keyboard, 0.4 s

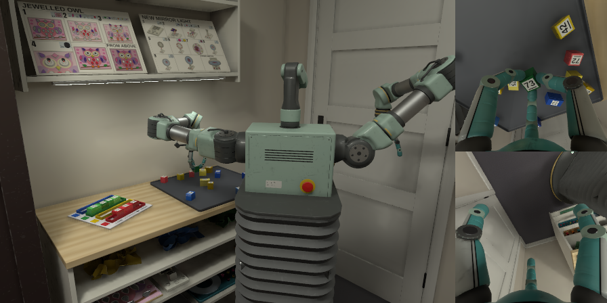R 623 346 1301, 0 100 0, -98 0 19, 142, tips 0 -82 147, 71 41 147, -71 41 147. L -170 490 1596, 0 100 1, -61 -1 79, 25, tips 0 18 144, 19 -9 145, -20 -9 145. Base. Camera 584, 0 25 97, 100 1 0

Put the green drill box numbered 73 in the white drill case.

R> a1 L> a88 r3 s67 e18 x15
